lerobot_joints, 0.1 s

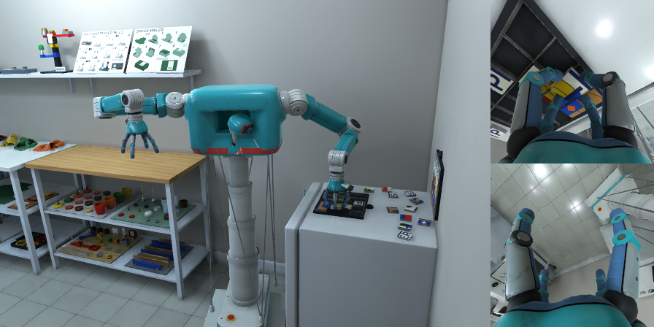R joints 49 83 -30 128 101 -102 -33, 335 -349 334, 0 0 -100, 0 100 0, 126, tips 0 -73 123, 72 0 123, 0 72 123, -72 0 123. L joints -32 56 1 127 -132 81 9, 179 457 38, 1 0 -100, 98 -19 1, 40, tips 0 25 123, 27 0 123, 0 -28 123, -26 0 123. Torso joints 593. Base. Camera 1764 307 756, -94 -15 -31, -14 99 -4
{"right_j1.pos": 49.3, "right_j2.pos": 83.5, "right_j3.pos": -30.2, "right_j4.pos": 127.8, "right_j5.pos": 101.0, "right_j6.pos": -102.0, "right_j7.pos": -33.1, "right_grip.pos": 100, "right_thumb_x.pos": 0.0, "right_thumb_y.pos": -72.6, "right_thumb_z.pos": 123.2, "right_index_x.pos": 72.4, "right_index_y.pos": 0.0, "right_index_z.pos": 123.3, "right_middle_x.pos": 0.0, "right_middle_y.pos": 72.4, "right_middle_z.pos": 123.3, "right_ring_x.pos": -72.4, "right_ring_y.pos": 0.0, "right_ring_z.pos": 123.3, "left_j1.pos": -32.5, "left_j2.pos": 55.9, "left_j3.pos": 0.7, "left_j4.pos": 126.7, "left_j5.pos": -131.8, "left_j6.pos": 81.2, "left_j7.pos": 9.3, "left_grip.pos": 31, "left_thumb_x.pos": 0.0, "left_thumb_y.pos": 25.0, "left_thumb_z.pos": 123.1, "left_index_x.pos": 27.1, "left_index_y.pos": 0.0, "left_index_z.pos": 122.5, "left_middle_x.pos": 0.0, "left_middle_y.pos": -28.0, "left_middle_z.pos": 122.9, "left_ring_x.pos": -26.2, "left_ring_y.pos": 0.0, "left_ring_z.pos": 122.7, "t1.pos": 593.4, "forward.pos": 0.0, "left.pos": 0.0, "turn_left.pos": 0.0}

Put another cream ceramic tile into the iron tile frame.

{"right_j1.pos": 49.3, "right_j2.pos": 83.5, "right_j3.pos": -30.2, "right_j4.pos": 127.8, "right_j5.pos": 101.0, "right_j6.pos": -102.0, "right_j7.pos": -33.1, "right_grip.pos": 100, "right_thumb_x.pos": 0.0, "right_thumb_y.pos": -72.5, "right_thumb_z.pos": 123.2, "right_index_x.pos": 72.3, "right_index_y.pos": 0.0, "right_index_z.pos": 123.3, "right_middle_x.pos": 0.0, "right_middle_y.pos": 72.3, "right_middle_z.pos": 123.3, "right_ring_x.pos": -72.3, "right_ring_y.pos": 0.0, "right_ring_z.pos": 123.3, "left_j1.pos": -32.9, "left_j2.pos": 56.2, "left_j3.pos": -0.4, "left_j4.pos": 127.3, "left_j5.pos": -132.5, "left_j6.pos": 80.5, "left_j7.pos": 7.4, "left_grip.pos": 20, "left_thumb_x.pos": 0.0, "left_thumb_y.pos": 12.6, "left_thumb_z.pos": 118.5, "left_index_x.pos": 12.2, "left_index_y.pos": 0.0, "left_index_z.pos": 117.2, "left_middle_x.pos": 0.0, "left_middle_y.pos": -11.3, "left_middle_z.pos": 117.0, "left_ring_x.pos": -9.6, "left_ring_y.pos": 0.0, "left_ring_z.pos": 116.3, "t1.pos": 593.4, "forward.pos": -0.1, "left.pos": 0.0, "turn_left.pos": 0.0}
